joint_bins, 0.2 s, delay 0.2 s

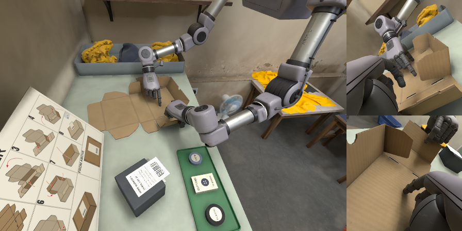R joints 26 -1 50 -143 79 82, 500 -59 12, -1 1 -100, 0 100 1, 74, tips 15 -14 122, 26 106 124, 5 44 74, -11 40 66, -27 37 60. L joints 11 16 67 -106 77 84, 466 161 65, 9 -32 -94, -23 91 -33, 29, tips 15 -16 108, 24 -76 110, 5 -44 75, -11 -40 66, -27 -38 60. Torso joints 531. Base. Camera 669 618 566, -28 -66 -70, -94 33 7

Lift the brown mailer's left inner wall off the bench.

128 128 128 128 128 128 158 128 128 128 128 128 128 128 128 128 128 128 128 128 128 128 129 118 140 115 131 142 76 128 128 128 128 128 128 128 128 128 128 128 128 128 128 128 128 128 128 128
